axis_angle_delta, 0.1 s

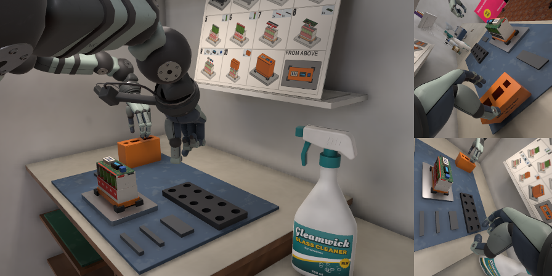R 476 -194 178, 0 0 -100, 76 65 0, 11, tips 15 23 90, 15 57 92, 5 36 62, -8 34 55. L 608 276 105, 0 0 -100, -7 100 0, 58, tips 13 -4 104, 20 -75 105, 5 -75 105, -8 -34 56. Base. Camera 192 -672 378, 55 79 -28, 81 -58 -2

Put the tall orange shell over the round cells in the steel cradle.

right position: 0.0 0.0 0.0; gripper: 1.2; thumb: 0.0 0.0 0.0; index: 0.0 0.0 0.0; middle: 0.0 0.0 0.0; ring: 0.0 0.0 0.0
left position: 0.0 0.0 -0.3; gripper: 5.8; thumb: 0.0 0.0 0.0; index: 0.0 0.0 0.0; middle: 0.0 0.0 0.0; ring: 0.0 0.0 0.0
base: 0.0 0.0 0.0
